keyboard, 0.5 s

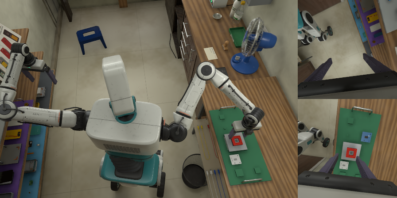R 460 1184 446, 1 100 0, 99 -1 12, 72. L -636 1041 739, 0 100 0, -99 0 14, 128. Base. Camera 2139, -2 86 50, 100 3 0

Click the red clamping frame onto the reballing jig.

R> a33 r33 s4
